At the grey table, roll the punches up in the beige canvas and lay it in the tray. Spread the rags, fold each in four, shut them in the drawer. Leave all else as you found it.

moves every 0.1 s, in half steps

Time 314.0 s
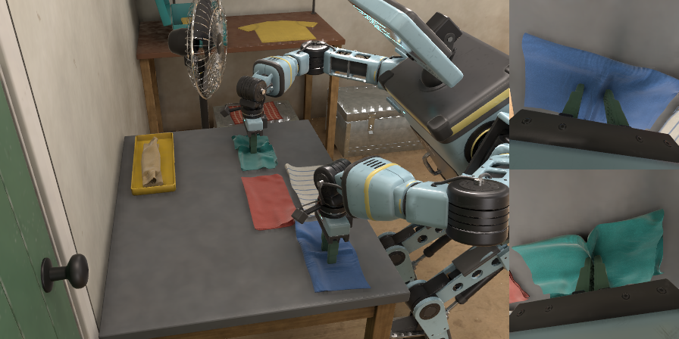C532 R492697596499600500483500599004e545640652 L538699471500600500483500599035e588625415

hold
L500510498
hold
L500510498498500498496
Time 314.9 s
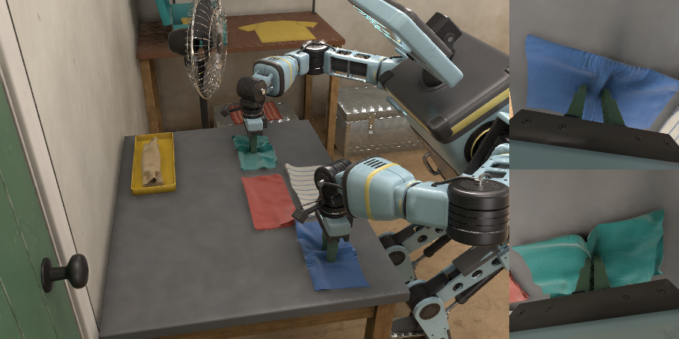C532 R492697596499600500483500599004e545640652 L538699471499600500483500599027e588625415

L500508498498500498496
L500510498
L500510498500500500496
hold
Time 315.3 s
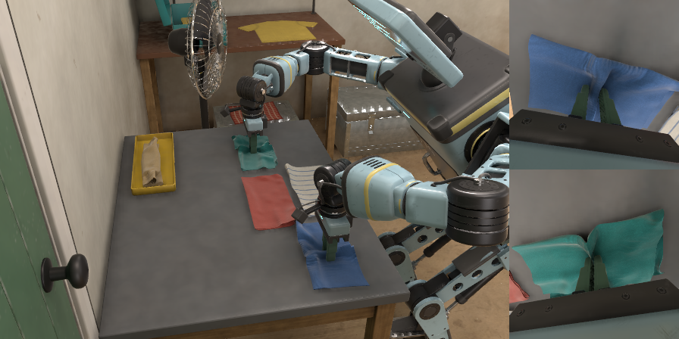C532 R492697596499600500483500599004e545640652 L538699471499600500483500599020e588625415

hold
L501508496
L501508496498500498496
L500510498
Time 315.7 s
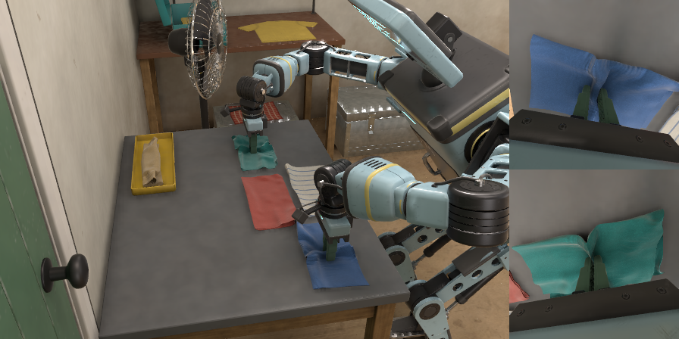C532 R492697596499600500483500599004e545640652 L538699471500600500483500599016e588625415

L500510498498500500497
hold
hold
L500508498
L500508498498500498496
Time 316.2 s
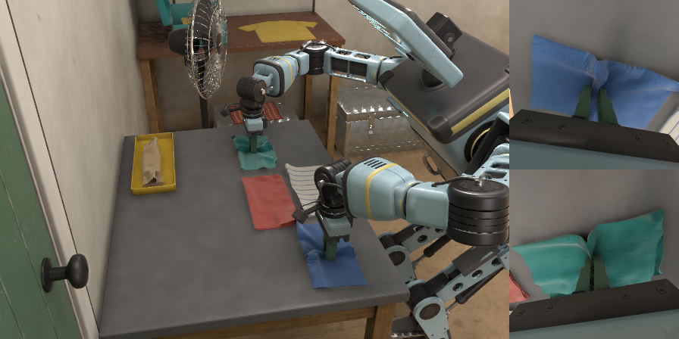C532 R492697596499600500483500599004e545640652 L538699471499600500483500599013e588625415

L500510498
L500510498500500500497
hold
hold
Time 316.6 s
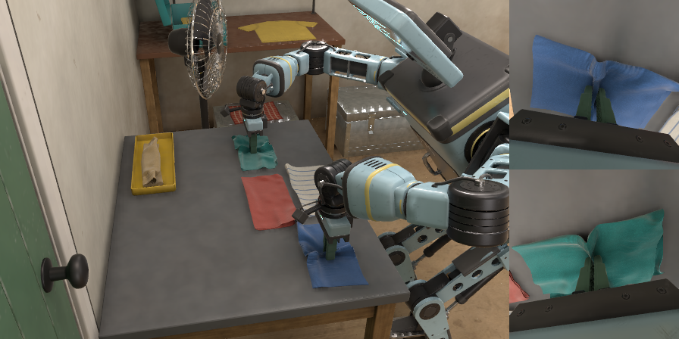C532 R492697596499600500483500599004e545640652 L538699471499600500483500599010e588625415

hold
hold
L500508498
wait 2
R502506500500500498504 L500508498498500500497
hold
L500508498498500498497
L500508498500500498504
R500506500500500498500 L500506500
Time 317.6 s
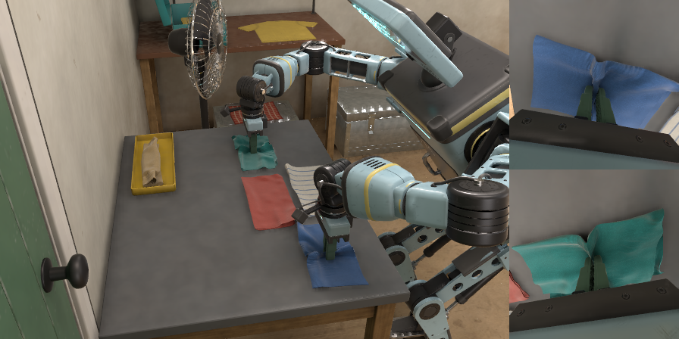C532 R492697596499600500483500599004e545640652 L538699471500600500483500599009e588625415

R500502500 L500504500
R502492500 L500494500
R502480498 L500480500
R502462498 L500462500
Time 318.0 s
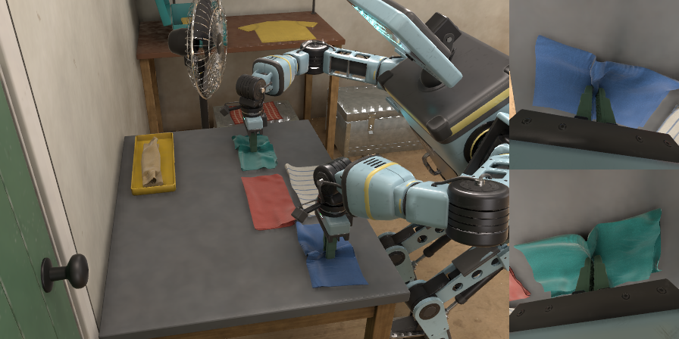C532 R492695596500600500483500599004e545639652 L538697471500600500483500599009e588625415

R502452498 L502450500
R504450501 L502448502
R504450499 L499450504e503474507
R507452497 L499454504e501476508
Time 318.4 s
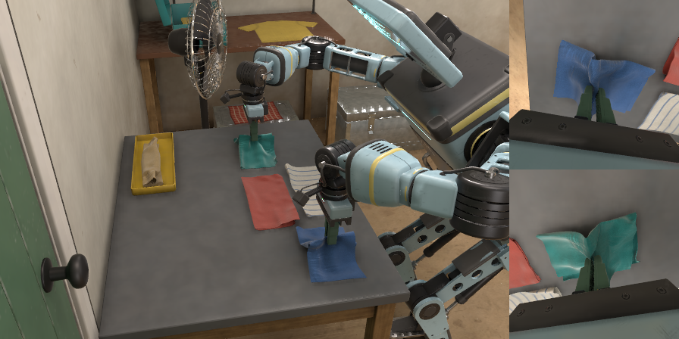C532 R493684595500600500483500599004e545635652 L539686471500600500483500599009e590620415

R511456494 L499456508e499482508
R518460491 L498458512e497490506
R522458489 L497458516e491500507
R527460486 L497462518e488496510
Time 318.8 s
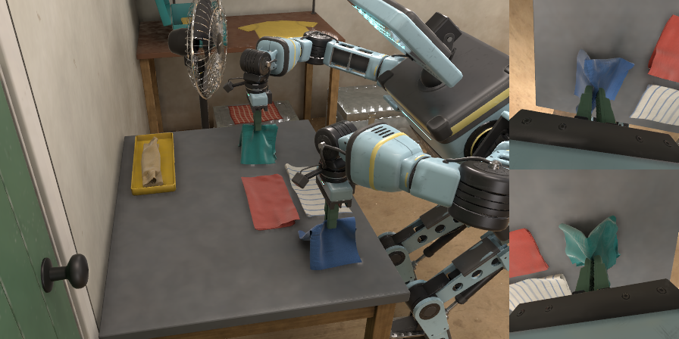C532 R497675594500600500483500599004e546631652 L538676474500600500483500599009e589618416

R529462485 L497464520e487488514
R531468485 L496468522e487482518
R533474485 L496474522
R533480485 L496480522
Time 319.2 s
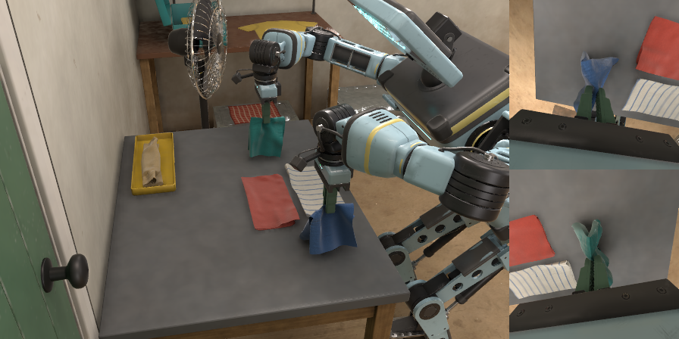C532 R504667590500600500483500599004e547628652 L537669478500600500483500599009e586615419

R535482484 L494482523
R539486484 L496486524
R545488485 L496488526
R549490486e507488505 L495492528
